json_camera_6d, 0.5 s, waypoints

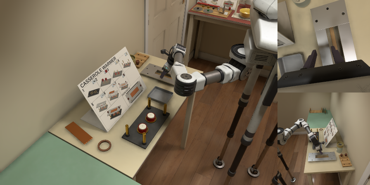R 163 -119 1576, -32 57 76, 52 -56 64, 48. Base. Camera 1011, -1 -75 -66
{"arm": {"position": [0.163, -0.119, 1.576], "rotation": [-0.790, -0.601, 0.118, 0.524, -0.564, 0.638], "gripper": 0.048}, "base": [0.000, 0.000, 0.000]}

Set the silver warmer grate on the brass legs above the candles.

{"arm": {"position": [0.164, -0.092, 1.600], "rotation": [-0.791, -0.601, 0.116, 0.524, -0.566, 0.636], "gripper": 0.048}, "base": [0.000, 0.000, 0.000]}
